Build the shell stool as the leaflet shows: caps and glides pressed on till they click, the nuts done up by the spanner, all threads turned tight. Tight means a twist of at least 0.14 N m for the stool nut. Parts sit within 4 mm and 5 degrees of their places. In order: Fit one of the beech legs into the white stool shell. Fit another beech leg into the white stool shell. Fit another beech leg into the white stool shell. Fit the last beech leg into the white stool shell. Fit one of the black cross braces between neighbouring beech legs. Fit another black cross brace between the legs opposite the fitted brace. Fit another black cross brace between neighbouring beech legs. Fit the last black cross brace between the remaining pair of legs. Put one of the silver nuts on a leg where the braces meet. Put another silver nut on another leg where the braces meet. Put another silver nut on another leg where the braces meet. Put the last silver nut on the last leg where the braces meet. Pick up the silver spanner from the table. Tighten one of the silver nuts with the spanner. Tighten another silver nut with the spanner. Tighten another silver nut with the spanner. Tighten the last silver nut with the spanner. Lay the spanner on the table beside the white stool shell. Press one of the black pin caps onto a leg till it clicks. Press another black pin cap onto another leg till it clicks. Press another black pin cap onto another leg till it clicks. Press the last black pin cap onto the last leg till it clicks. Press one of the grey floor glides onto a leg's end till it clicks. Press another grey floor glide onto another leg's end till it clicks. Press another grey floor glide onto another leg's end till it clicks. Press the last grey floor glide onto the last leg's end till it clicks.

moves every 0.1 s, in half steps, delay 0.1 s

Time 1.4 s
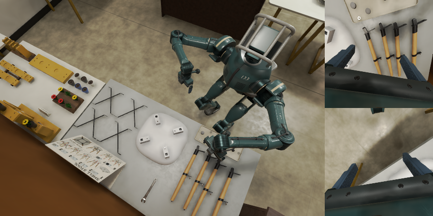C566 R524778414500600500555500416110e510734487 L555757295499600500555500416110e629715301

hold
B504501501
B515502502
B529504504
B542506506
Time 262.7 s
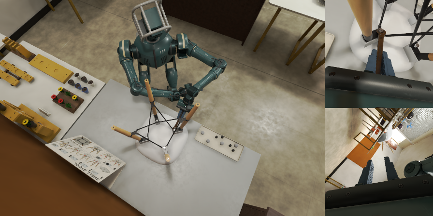C566 R559804428594510534480437575027e437773409 L514787355456573448415486551013e584759441

L524502482499544498500
L516500495498526497500
L507500512498502497500
L492498526499474498500
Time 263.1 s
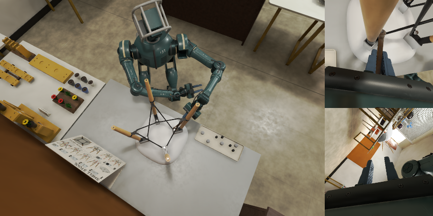C566 R559804428594510534480437575027e437773409 L519787353445573460431487572013e583761441

L475496528500452500500
L465496527500442500500
L457496522502440499500e487480485
L452498514500438500500e466494462
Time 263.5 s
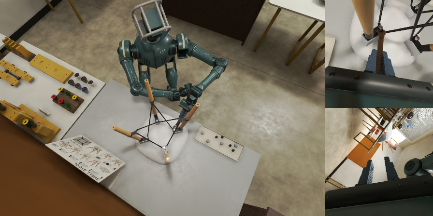C566 R559804428594510534480437575027e437773409 L513787359463573443411488543013e584756442

L455502505498440501500e452502449
L466502501498454501500e457496458
L484500500498476501500
hold
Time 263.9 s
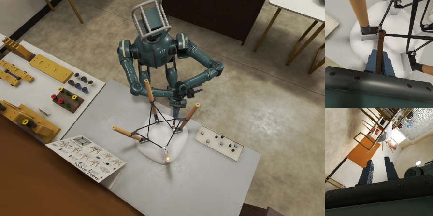C566 R559804428594510534480437575027e437773409 L504787360486573433401487507013e576756434

hold
hold
L492500498502492499500
L483500498502482499500
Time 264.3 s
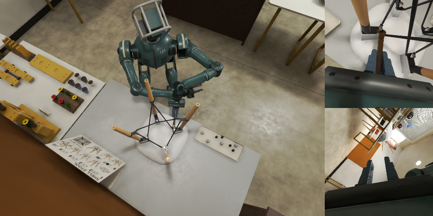C566 R559804428594510534480437575027e437773409 L504787360488573433401487504013e575755433

L476500498499472498500
L474498494499466498500
L477498492500468500500
L483500491500474500500
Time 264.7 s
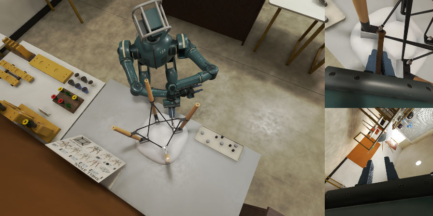C566 R559804428594510534480437575027e437773409 L498787359505573432403488480013e564754425

L492502491498484501500
L500500493
L510500497500508500500
L517498502500520500500
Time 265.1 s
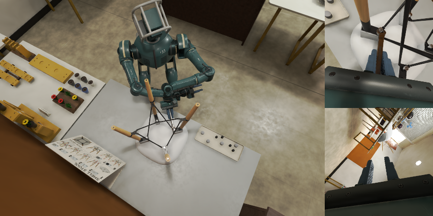C566 R559804428594510534480437575027e437773409 L498787357508573432404488476013e562754424

L527498503500534500500
L534498503500544500500
L538500501500548500500
L537500497502550499500
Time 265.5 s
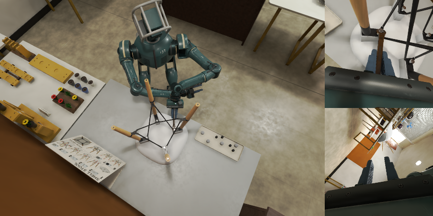C566 R559804428594510534480437575027e437773409 L505787358485573433401487508013e576757434

L537498492501552497500
L537500488499552498500
L535500485499552498500
L533502481499552498500e508508507
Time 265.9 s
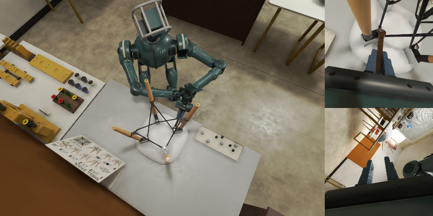C566 R559804428594510534480437575027e437773409 L513787355459573446413486547013e584760441

L530504480497550499500
L525504483496544498500
L516500495498524497500
L507500512498502497500
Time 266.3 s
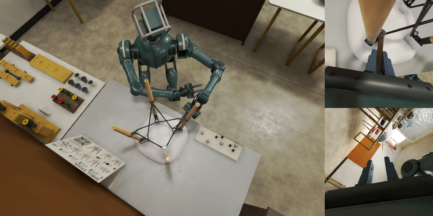C566 R559804428594510534480437575027e437773409 L518788352444573460432487572013e582762440

L491496524499474498500
L475496528502452499500
L463494528501442497500
L457498522499440498500e486488483
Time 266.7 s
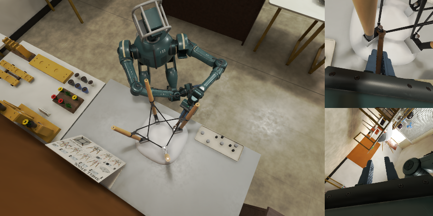C566 R559804428594510534480437575027e437773409 L513787359463574443410489543013e585758443

L455500514498440501500e467500463
L455504505499438503500
L466502501498452501500
L486498499500478500500
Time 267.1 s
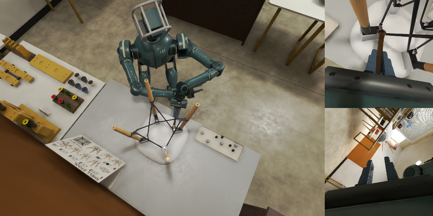C566 R559804428594510534480437575027e437773409 L504787360485573433401488509013e577758434

hold
hold
hold
L488500500500488500500
